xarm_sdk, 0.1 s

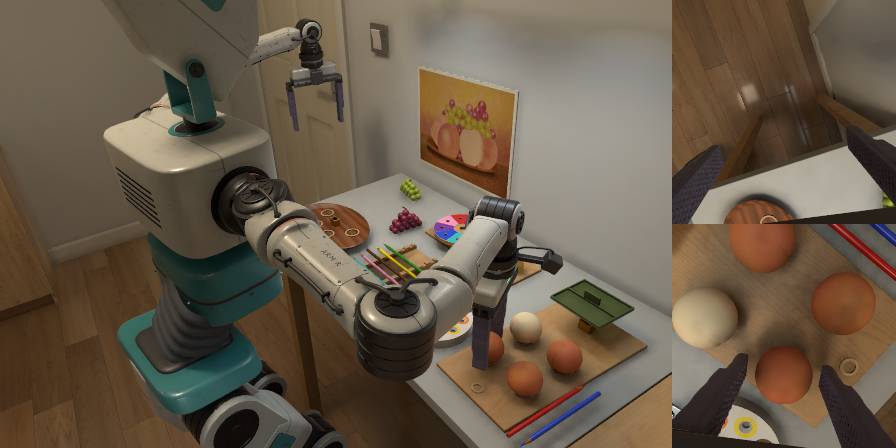R 302 -478 38, -1 0 -100, -95 -30 1, 74. L 589 340 195, 0 0 -100, 93 -36 0, 128. Base. Camera -291 -864 702, 52 69 -50, 76 -64 -9
right.set_servo_cartesian([301.5, -478.2, 38.3, 179.5, 0.0, -72.3])
right.set_gripper_position(494)
left.set_servo_cartesian([589.5, 340.0, 195.5, -179.8, 0.0, 68.9])
left.set_gripper_position(850)
base.move(0.0, 0.0, 0.0)

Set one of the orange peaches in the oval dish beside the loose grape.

right.set_servo_cartesian([301.9, -478.3, 36.4, 179.6, 0.0, -72.3])
